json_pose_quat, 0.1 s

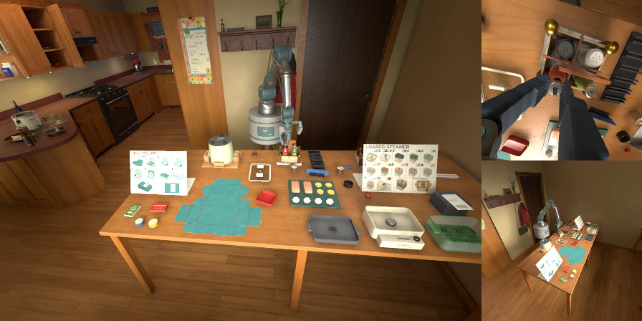R 384 184 948, 0 3 -100, 1 100 3, 21. Base. Camera 1822 149 1730, -82 -19 -55, -19 98 -7
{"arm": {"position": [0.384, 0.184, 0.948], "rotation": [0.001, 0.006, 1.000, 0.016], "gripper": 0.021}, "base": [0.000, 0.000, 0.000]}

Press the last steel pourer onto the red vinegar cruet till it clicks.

{"arm": {"position": [0.383, 0.183, 0.946], "rotation": [0.002, 0.005, 1.000, 0.016], "gripper": 0.000}}
